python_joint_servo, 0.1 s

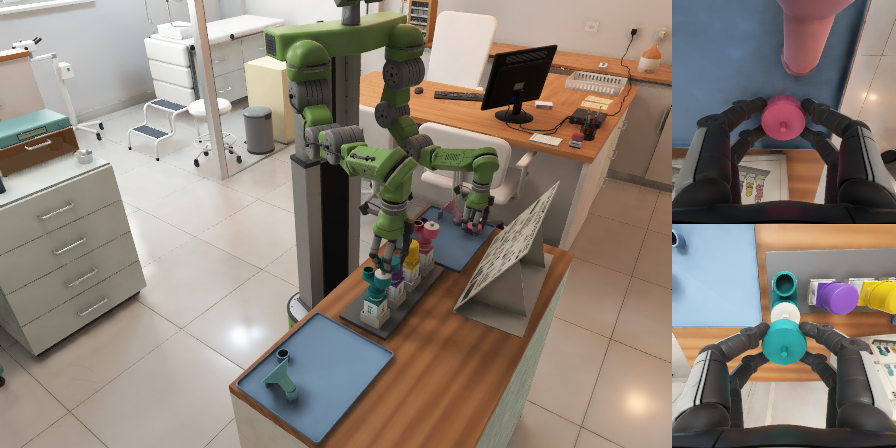R joints 14 49 47 13 125 141 2, 655 -344 229, 0 0 -100, -32 95 0, 30, tips 19 -22 145, 18 24 146, -18 23 145, -18 -23 145. L joints 1 -16 60 65 127 139 54, 482 205 23, 1 0 -100, -31 95 0, 37, tips 18 26 147, 18 -27 147, -18 -27 147, -18 25 147. Torso joints 742. Base. Camera 1348 -993 952, -68 48 -55, 58 81 -1
right.servo_j([0.249, 0.863, 0.827, 0.220, 2.189, 2.455, 0.043])
right.gripper.move(0.030)
right.move_thumb(0.019, -0.022, 0.145)
right.move_index(0.018, 0.024, 0.146)
right.move_middle(-0.018, 0.023, 0.145)
right.move_ring(-0.018, -0.023, 0.145)
left.servo_j([0.020, -0.275, 1.039, 1.139, 2.211, 2.426, 0.942])
left.gripper.move(0.037)
left.move_thumb(0.018, 0.026, 0.147)
left.move_index(0.018, -0.027, 0.147)
left.move_middle(-0.018, -0.027, 0.147)
left.move_ring(-0.018, 0.025, 0.147)
torso.move(0.742)
base.move(0.000, 0.000, 0.000)

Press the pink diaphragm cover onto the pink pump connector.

right.servo_j([0.249, 0.862, 0.827, 0.221, 2.187, 2.457, 0.048])
right.gripper.move(0.015)
right.move_thumb(0.017, 0.008, 0.131)
right.move_index(0.026, -0.021, 0.119)
right.move_middle(-0.010, -0.021, 0.119)
right.move_ring(-0.010, 0.021, 0.119)
left.servo_j([0.020, -0.274, 1.038, 1.138, 2.211, 2.426, 0.942])
left.gripper.move(0.022)
left.move_thumb(0.018, 0.020, 0.145)
left.move_index(0.018, -0.018, 0.144)
left.move_middle(-0.018, -0.018, 0.144)
left.move_ring(-0.018, 0.017, 0.145)
